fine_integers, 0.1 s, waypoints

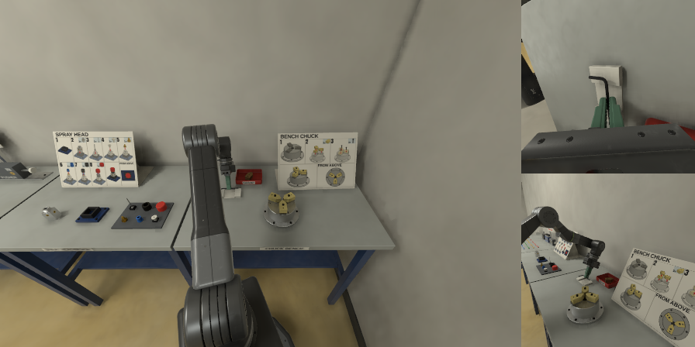R 621 -166 897, -49 12 -86, 81 -31 -50, 4. Base. Camera -88 -36 1543, 72 -32 -62, -40 -92 0
62123,-16606,89665,-22147,-15505,4916,437,0,0,0

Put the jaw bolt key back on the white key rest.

62128,-16604,88481,-22176,-15531,4870,0,34,-8,0
